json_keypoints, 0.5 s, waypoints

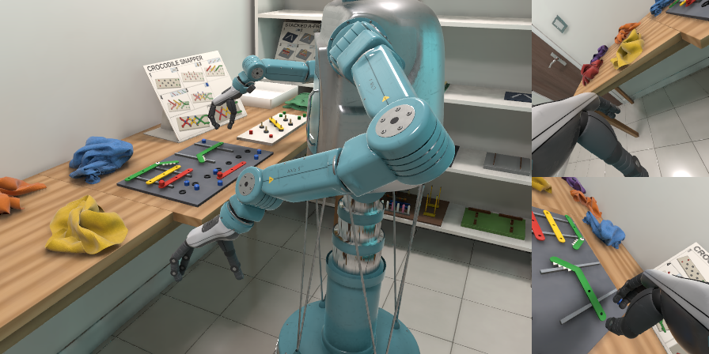R 436 -368 86, 1 3 -100, 100 -3 1, 27, tips 15 26 124, 24 68 125, 6 68 125. L 348 400 28, 0 0 -100, -100 0 0, 96, tips 15 12 123, 21 -106 124, 4 -106 125. Base. Camera 185 1133 569, 6 -91 -41, -100 -7 0
{"right": {"points": [433.8, -370.6, 206.4, 412.0, -366.9, 86.1, 459.2, -368.3, 86.7], "thumb": [15.1, 25.8, 124.4], "index": [23.6, 68.3, 125.3], "middle": [6.0, 67.6, 125.0]}, "left": {"points": [348.3, 399.7, 147.8, 290.1, 399.9, 27.8, 406.1, 399.9, 27.7], "thumb": [15.2, 12.0, 123.1], "index": [21.2, -105.6, 124.2], "middle": [4.1, -106.2, 125.3]}, "base": [0.0, 0.0, 0.000]}

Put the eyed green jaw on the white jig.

{"right": {"points": [559.5, -217.5, 207.0, 537.7, -209.6, 86.9, 583.3, -223.5, 87.2], "thumb": [15.3, 25.6, 124.4], "index": [23.4, 68.9, 125.2], "middle": [6.0, 67.7, 125.0]}, "left": {"points": [348.0, 399.9, 147.7, 290.0, 400.0, 27.7, 406.0, 399.9, 27.6]}}
